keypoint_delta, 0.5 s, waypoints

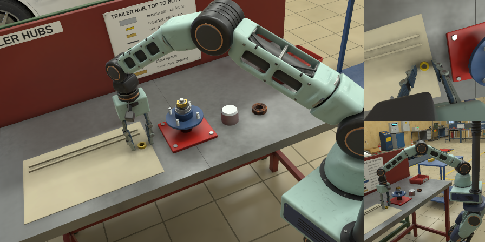R -234 742 845, -1 100 0, 93 1 36, 50. Base. Camera 1619, -8 62 78, 99 13 0

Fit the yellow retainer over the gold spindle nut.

R500500500547500518453499482 B500500500
